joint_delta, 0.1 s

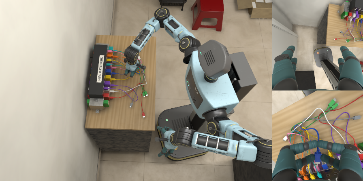R joints 46 75 -55 123 76 -89 -8, 384 -304 927, 0 -1 -100, 61 79 -1, 0, tips 19 -5 109, 19 7 109, -19 14 108, -19 -13 108. L joints 23 140 1 139 -35 53 -71, 344 227 1154, 29 -21 -93, -21 -97 15, 112, tips 19 66 131, 19 -66 131, -19 -66 131, -19 66 131. Torso joints 728. Base. Camera 522 477 2435, -8 -39 -92, -97 22 -1

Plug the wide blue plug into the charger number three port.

R537363477408441460387501t500505496i500492494m500493496r500507496 L501500499500500500500500 B500500500
